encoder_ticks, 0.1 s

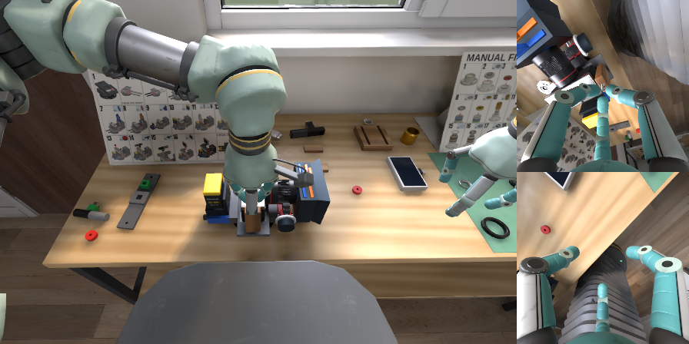R joints 110 79 -99 123 -122 120 -6, 356 -398 191, -1 0 -100, -98 -17 1, 78, tips 0 -47 147, 41 23 147, -41 24 146. L joints 111 14 -101 119 -102 90 -106, 361 4 182, 0 0 -100, -100 0 0, 11, tips 0 14 147, 12 -7 146, -12 -7 147. Torso joints 295. Base. Head -1 49. Camera 103 -4 566, 65 -1 -76, -2 -100 0
3304,2941,922,3447,665,3417,1975,78,0,-47,147,41,23,147,-41,24,146,3305,2209,900,3403,889,3076,846,11,0,14,147,12,-7,146,-12,-7,147,295,0,0,2048,2036,2608

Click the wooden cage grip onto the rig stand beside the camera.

3304,2942,922,3448,665,3418,1975,78,0,-47,147,41,23,147,-41,24,147,3284,2206,883,3408,863,3060,862,11,0,14,147,12,-7,146,-13,-6,147,295,0,0,2048,2037,2608
